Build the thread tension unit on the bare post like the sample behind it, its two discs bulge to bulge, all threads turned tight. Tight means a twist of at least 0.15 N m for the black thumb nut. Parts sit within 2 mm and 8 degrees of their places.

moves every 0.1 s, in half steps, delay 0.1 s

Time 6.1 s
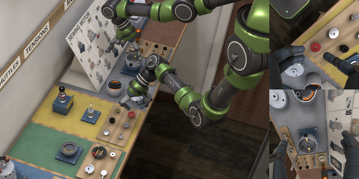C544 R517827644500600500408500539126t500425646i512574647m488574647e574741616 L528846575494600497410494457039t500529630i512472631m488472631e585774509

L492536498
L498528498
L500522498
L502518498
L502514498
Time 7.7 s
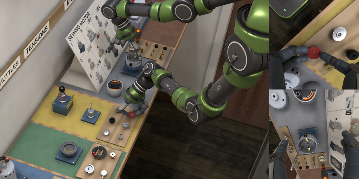C544 R517827644500600500408500539126t500425646i512574647m488574647e574741616 L526855575494600497410494457021t500520630i512481631m488481631e583773512

Lt500495500i500505500m500505500
Lt500499499i500501499m500501499
Lt500497498i500501499m500501499
Lt500494496i500503498m500503498
hold
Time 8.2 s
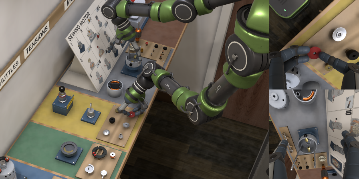C544 R517827644500600500408500539126t500425646i512574647m488574647e574741616 L526855575494600497410494457019t500518630i512483631m488483631e583773512

Li500504498m500504498
L502496498
L502492498
L502486498t500494497
L500478498
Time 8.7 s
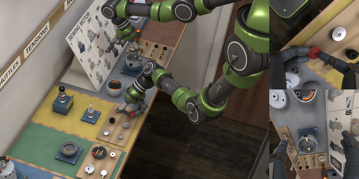C544 R517827644500600500408500539126t500425646i512574647m488574647e574741616 L526854575494600497410494457018t500518630i512483630m488483630e584773511

L500468498
L490458499
L472448498500498500500
L442446495
L411448493
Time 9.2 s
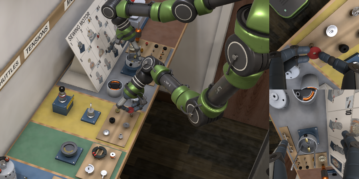C544 R517827644500600500408500539126t500425646i512574647m488574647e574741616 L522846575494600497410494456018t500518630i512483630m488483630e583773511

L389452490
L377454489
L375458489
L379462491
L391472492
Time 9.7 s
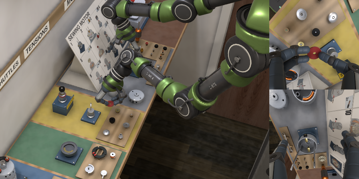C544 R516827644500600500408500539126t500425646i512574647m488574647e574741616 L498837574495600497410494456018t500518630i512483630m488483630e571767517

L409484491
L431494492
L454500493
L472500496
hold
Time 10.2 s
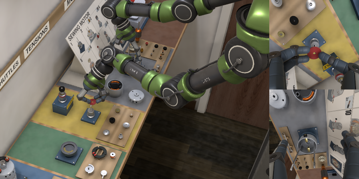C544 R516827644500600500408500539126t500425646i512574647m488574647e574741616 L483835573495600497410494456018t500518630i512483630m488483630e561762521

hold
hold
hold
L502500500498500504500
L504504502493500514500
L504506502491502519500
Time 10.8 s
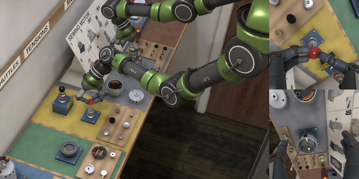C544 R516827644500600500408500539126t500425646i512574647m488574647e574741616 L483836573492600496411491456018t500518630i512483630m488483630e561761522

L506510502
L504512498
L504512498498500502500
L502514498
L502514498
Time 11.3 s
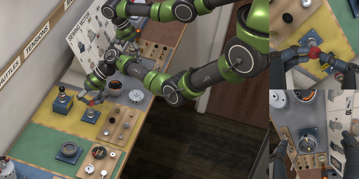C544 R517827644500600500408500539126t500425646i512574647m488574647e574741616 L483838573486599493411484457018t500518630i512483630m488483630e562761523

L502514498
L502512498
L500512498t500493496i500504499m500504499
L502512498
L502512498
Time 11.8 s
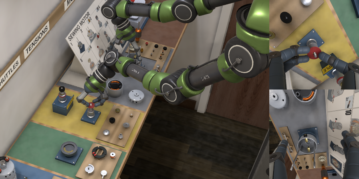C544 R517827644500600500408500539126t500425646i512574647m488574647e574741616 L483842573486599493411484457018t500518629i512483631m488483630e561760524

L502514498
L502514498
L502514498
L502512498
L502512498
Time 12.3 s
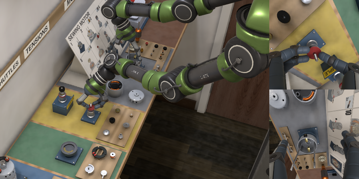C544 R516827644500600500408500539126t500425646i512574647m488574647e574741616 L483845573486599492411484457018t500518629i512482631m488483631e560759525

L502512498
L502512498
L502512498
L502508498
hold
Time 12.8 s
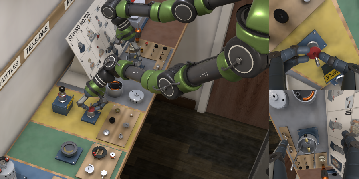C544 R516827644500600500408500539126t500425646i512574647m488574647e574741616 L483848573486599492411484457018t500518629i512482631m488483631e559757527

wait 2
Lt500494497i500504499m500503499
Lt500498499i500502500m500502500
Lt500501500i500499500m500499500
Lt500502500i500498500m500498500
Lt500503500i500496500m500496500
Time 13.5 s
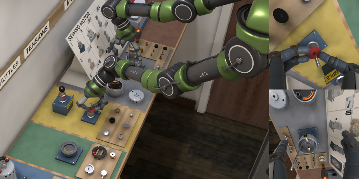C544 R517827644500600500408500539126t500425646i512574647m488574647e574741616 L483848573486599493411484457020t500519630i512482631m488482631e558757527

L502498496t500505500i500495500m500495500
Lt500507500i500494500m500494500
R504496496 Lm500495500
Lt500503500i500497500
hold
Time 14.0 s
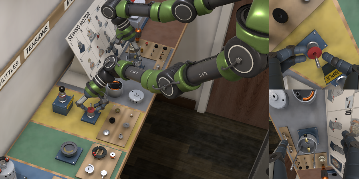C544 R516827644500600500408500539126t500425646i512574647m488574647e574741616 L483848573486599493411484457034t500526630i512475631m488475631e558757527

Lt500501500i500499500m500499500
L502486498
L502472498502500498500
L502448496
L504430494504500496500
L517428475
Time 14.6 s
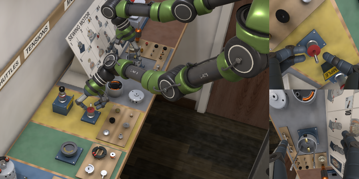C544 R516827644500600500408500539126t500425646i512574647m488574647e574741616 L483843573487599493411485457036t500527630i512474631m488474631e561760524

L535440450502500494500
L554474427502500494500
L563508414
L567540412502500496500
L565556414502500496500
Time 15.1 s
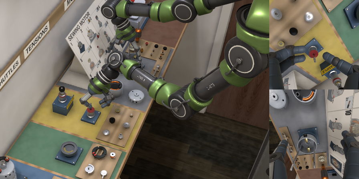C544 R516827644500600500408501539126t500425646i512574647m488574647e574741616 L491836562490599495411489457036t500527630i512474631m488474631e573771509

L556564427504500496500
L541566444504500496500
L526558463502500496500
L513548479502500496500
L504538492502500496500
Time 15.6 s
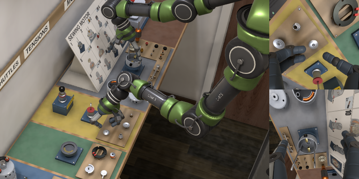C544 R516827643500600500408500539126t500425646i512574647m488574647e574740616 L500849550493600497410493457036t500527630i512474631m488474631e580775500

L502532496
L502524498
L502518498
hold
hold
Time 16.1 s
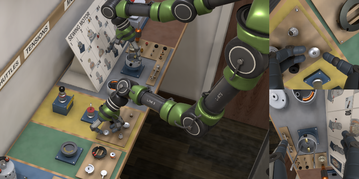C544 R516827644500600500408500539126t500425646i512574647m488574647e574741616 L500855549495600497410494456036t500527630i512474631m488474631e579775501

hold
hold
Lt500495500i500505500m500505500
hold
Lt500495500i500505500m500505500
Lt500495500i500505500m500505500
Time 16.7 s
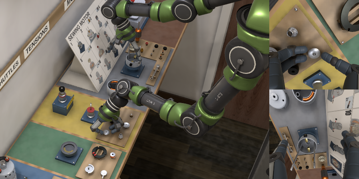C544 R516827643500600500408500539126t500425646i512574647m488574647e574740616 L500855549495600498410494456027t500523630i512479631m488479631e579775501

Lt500495500i500505500m500505500
Lt500495500i500505500m500505500
Lt500495500i500505500m500505500
Lt500495500i500505500m500505500
Lt500495500i500505500m500505500
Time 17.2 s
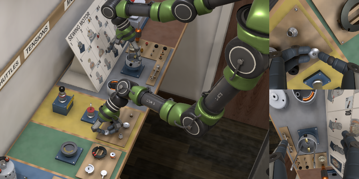C544 R516827643500600500408500539126t500425646i512574647m488574647e574740616 L500855549495600498410494456013t500515630i512486631m488485631e579775501

Lt500499500i500501500m500501500
Lt500498498i500501499m500501499
Lt500497497i500502498m500502498
hold
L502498500t500496498i500503498m500503498
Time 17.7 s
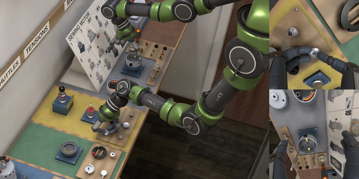C544 R516827643500600500408500539126t500425646i512574647m488574647e574740616 L500855549495600498410494456012t500515629i512486631m488486631e579775501

L502494500m500503499
L502488498
L502480498
L502470498t500495498i500504498m500504498
L498458504
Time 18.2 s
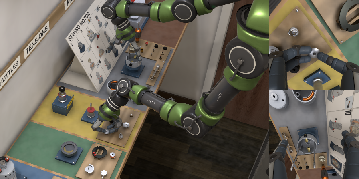C544 R516827644500600500408500539126t500425646i512574647m488574647e574740616 L500853549495600498410494456011t500514629i512486631m488486631e580775500

L489446515
L476436533
L459432556
L446434575
L439440586
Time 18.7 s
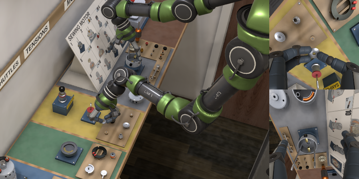C544 R516827643500600500408500539126t500425646i512574647m488574647e574740616 L495841557495600498410494456011t500514629i512486631m488486631e574772506

L440454583
L448472571
L459488556
L472500538
L485506523
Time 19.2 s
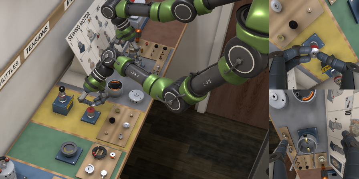C544 R516827644500600500408500539126t500425646i512574647m488574647e574741616 L484836571495600497410494456011t500514629i512486631m488486631e562763520

hold
L498502502
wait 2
L502498498
hold
L502500498
L502504498
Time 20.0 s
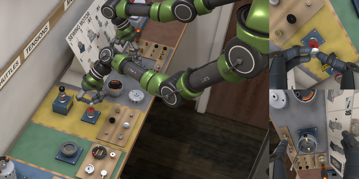C544 R516827644500600500408500539126t500425646i512574647m488574647e574741616 L483836573495600497410494456011t500514629i512486631m488486631e561761521

L500508498
L500510498
L500510498
L502512498
L502512498
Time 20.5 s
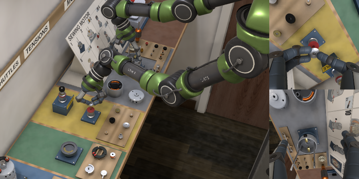C544 R516827644500600500408500539126t500425646i512574647m488574647e574741616 L483839573495600497410494457011t500514629i512486631m488486631e560761522

L502512498
L504514496
L504514496
L502514496
L502512498
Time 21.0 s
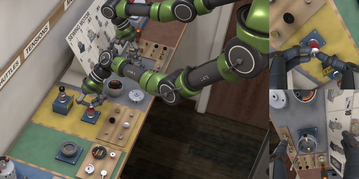C544 R516827644500600500408500539126t500425646i512574647m488574647e574741616 L483842573495600497410494456011t500514629i512486631m488486631e559760523

L502512498
L502512498
L502512498
L502512498
L502512498
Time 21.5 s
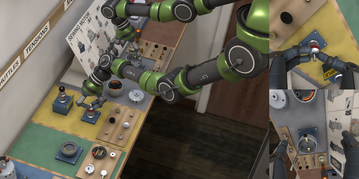C544 R516827644500600500408500539126t500425646i512574647m488574647e574741616 L483845573495600497410494456011t500514629i512486631m488486631e558759524

L502514498
L502512498
hold
hold
hold
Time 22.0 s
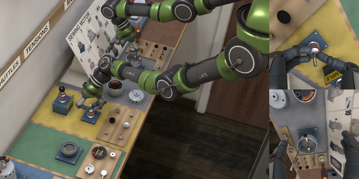C544 R516827644500600500408500539126t500425646i512574647m488574647e574741616 L483847573495600497410494456011t500514629i512486631m488486631e557757525

hold
Lt500497499i500503499m500503499
Lt500501499i500499499m500499499
Lt500507500i500493500m500494500
Lt500510500i500490500m500491500
Lt500510501i500490501m500491501
Li500492501m500492501
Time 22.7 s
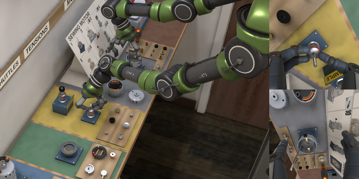C544 R516827644500600500408500539126t500425646i512574647m488574647e574741616 L483847573495600498410494456024t500521629i512480630m488481630e557757525

Lt500502500i500497500
Lm500499500
L502492498t500502500i500499500m500498500
L502478498m500499500
L504458496
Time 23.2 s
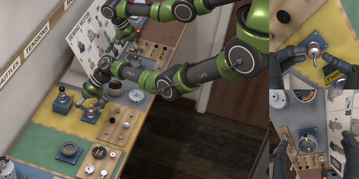C544 R516827644500600500408500539126t500425646i512574647m488574647e574741616 L483847573495600498410494456034t500526629i512475631m488475631e557758525

L506432496
L520422491
L557436479
L596468465
L622506455
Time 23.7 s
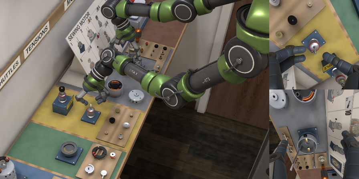C544 R516827644500600500408501539126t500425646i512574647m488574647e574741616 L487835571495600498410494456035t500527629i512475631m488474631e567766517

L630534453
L632550453
L624556455
L604558462
L578558470
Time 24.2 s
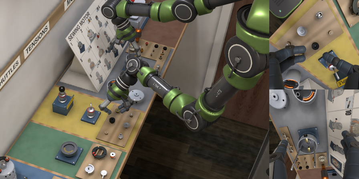C544 R517827643500600500408500539126t500425646i512574647m488574647e574740616 L513843563494600498410494456035t500527629i512475631m488474631e585775502

L547552481
L523546489
L508536496
L502528498
L500518500
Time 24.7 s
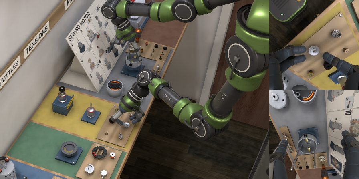C544 R516827643500600500408500539126t500425646i512574647m488574647e574740616 L521853560495600497410494457035t500527629i512475631m488474631e587776500

L502512498
L502506498
hold
hold
hold
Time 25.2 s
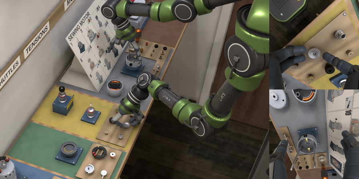C544 R516827643500600500408500539126t500425646i512574647m488574647e574740616 L521855560495600498410494456035t500527629i512475631m488474631e587776500

Lt500495500i500505500m500505500
hold
Lt500495500i500505500m500505500
Lt500495500i500505500m500505500
Lt500495500i500505500m500505500
Lt500495500i500505500m500505500
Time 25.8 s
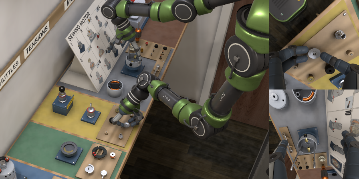C544 R516827644500600500408500539126t500425646i512574647m488574647e574740616 L521855560495600498410494456022t500520629i512481631m488481631e587776500

Lt500495500i500505500m500505500
Lt500495500i500505500m500505500
Lt500495500i500505500m500500499
Lt500495500i500500499m500499500
hold
